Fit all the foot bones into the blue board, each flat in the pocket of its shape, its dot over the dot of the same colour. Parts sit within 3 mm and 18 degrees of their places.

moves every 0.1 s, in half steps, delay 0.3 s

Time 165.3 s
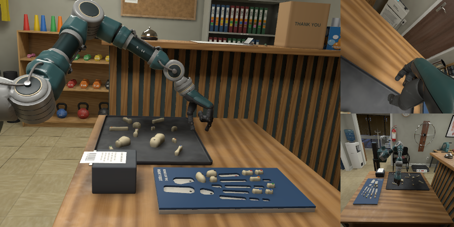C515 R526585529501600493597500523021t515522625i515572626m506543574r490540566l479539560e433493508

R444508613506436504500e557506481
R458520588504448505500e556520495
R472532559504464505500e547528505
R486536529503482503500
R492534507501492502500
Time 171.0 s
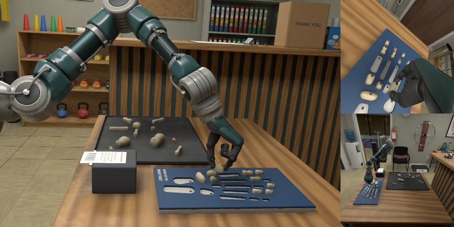C515 R537588444485599499599515509010t515530624i515565626m507544566r490541559l478541553e467493484

R497504499e507508501
hold
hold
hold
hold
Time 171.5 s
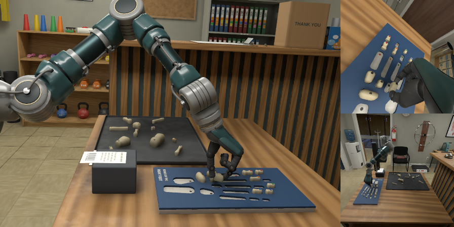C515 R537592444485599498599515508010t515530624i515565626m507544566r490541559l478541553e469496485

hold
R500500500
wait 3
R494504502500502500500
R493510503500506500500
R494514502
R497512499
R497512499
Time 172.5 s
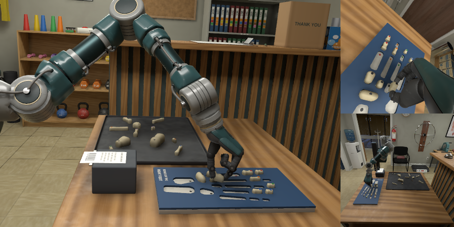C515 R537593445485599499599515507010t515530624i515565626m507544566r490541559l478541553e469496486

R497510499
R500506500
R503502501500500496500t500505499i501494499
R498502501502500484500t500502500i500498500
R493504499503500475500t500499500i500501500
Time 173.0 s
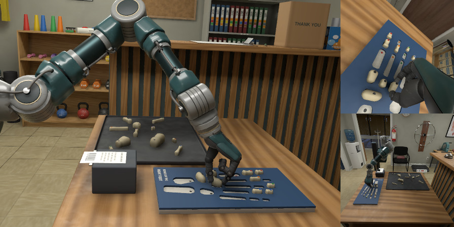C515 R536597445485599499599515506010t515530624i515565626m507544566r490541559l478541553e470497486

R492504497501500480500i500502500e498492490
Rt500499500i500502500
Rt500498500i500503500
Rt501496500i500505500m500500501r500500501l500500501
Ri500503500m500499503r500498503l501498503
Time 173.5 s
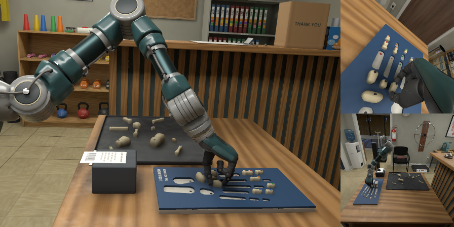C515 R536597445498600500600502506012t515527625i515566626m507544566r490541559l478541553e469495484

Rt501497500m500500506r500498503
R498498501m500500506r500498503l501499503
R497490499r500500502
R498480501r500500502l500500502
R497466503m499500501r500500502l500500502
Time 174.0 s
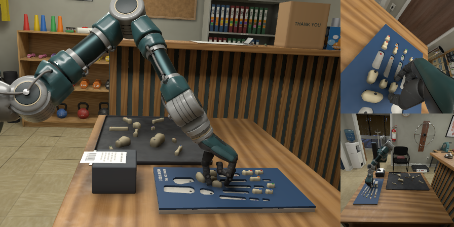C515 R536598445498600500600502506018t515524625i515570626m507543570r490539562l479539556e469495484

R499456513t500504500i500496500m499500501r500501503l500500502
R497450540t500506500i500494500
R497448572499504498500t500502499i500497499e444478533
R492464609499506498500t500507498i500493498m500500499r500501499l500500499e433488553
R488482635500508500500t499502500i499498500m500500501r499500500l501500500e430508572
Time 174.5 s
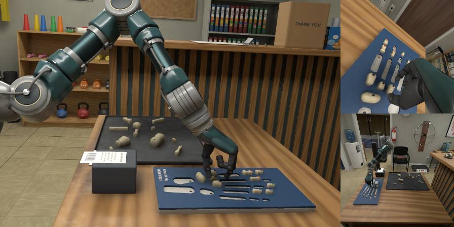C515 R536590447498600500600502506015t516525625i516568626m506543574r490540565l479539559e462491486

R481496646498512501500t500502500i500497500m500501500r500500499e424532589
R473498647498516501500t500503499i500496499m500500498r500500497l500501498
R463500642497520499500t500499500i500501500m500500501r500500501l500500501
R454500637498524501500t500499501m500500501r500500501l500500501
R445500630498528501500r500500502
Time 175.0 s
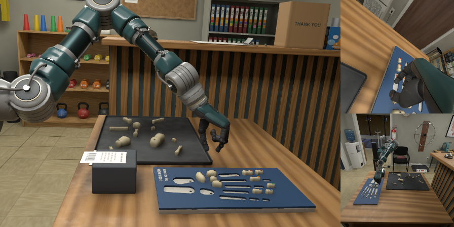C515 R534584478499600498600501498008t515530624i516562625m506543574r490540565l479539559e441494506

R439500622498532501500e398622567
R430500615498534501500e408612544
R421500610498538501500e421602528
R412498603496542502500e435586516
R406498598495544504500e448566506
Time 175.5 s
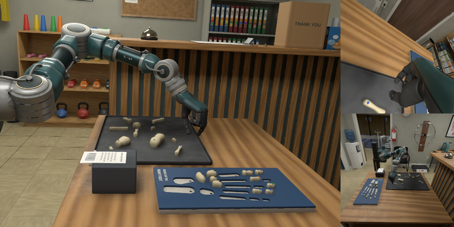C515 R520584513498600495597501475008t515530625i515564625m506543574r490540566l479539560e413524527

R399498591495548504500e465566504
R390496586496552506500
R381498579496556506500
R374496573497556508500
R376498561497554508500
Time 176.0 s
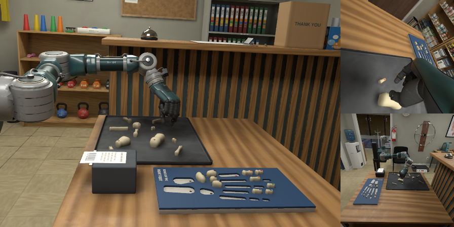C515 R496584538494599491580500440008t515530625i515564625m506544574r490540566l479539560e398544529

R385498551497554510500
R397508539499550509500e504512500
R411522532501542508500e499484498
R435532520501528508500e499466498
R463530511502516506500e506462500
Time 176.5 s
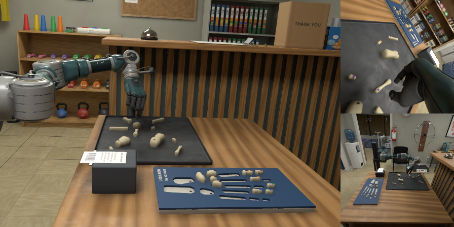C515 R464585555485599492542499409008t515530625i515564625m506544574r490540566l479539560e395547529

R488528503e509482501
R498524501e510494503
R499516498e507496501
Re508498503
hold
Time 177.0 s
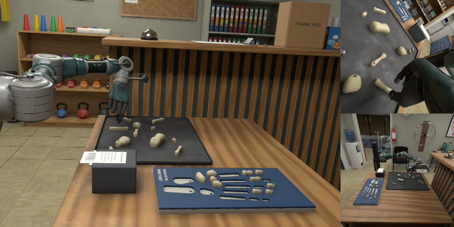C515 R452593559481598495526500403008t515530625i515564625m506544574r490540566l479539560e395541528

hold
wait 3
R496498495
hold
hold
R499498498
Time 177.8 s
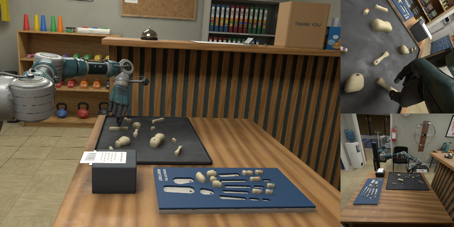C515 R452595559481598495526500403008t515530625i515564625m506544574r490540566l479539560e394541528

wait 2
R502504499501502502500
R504512500502502504500e516498502
R504518498e513494501
R499518498t500505500i500497500e509494501
R499514498t500506500i500496500e509494501
